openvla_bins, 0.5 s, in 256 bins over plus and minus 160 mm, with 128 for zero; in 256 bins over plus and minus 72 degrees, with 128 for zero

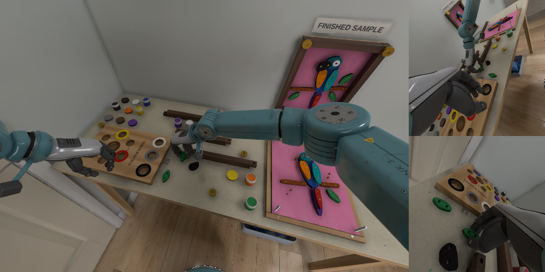R -82 70 651, 0 66 75, -89 -34 30, 19, tips 15 29 124, 23 62 125, 6 63 125. L -285 92 464, 0 66 75, -77 48 -42, 20, tips 15 -29 124, 24 -64 125, 6 -65 125. Base. Head 0 49. Camera 554, 0 -66 -75

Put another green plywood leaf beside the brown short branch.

128 113 111 128 128 128 10 128 128 129 128 128 128 128 128 128 128 128 128 128 128 128 53 128 128 128 128 128 128 128 128 128 128 128 128 128 128
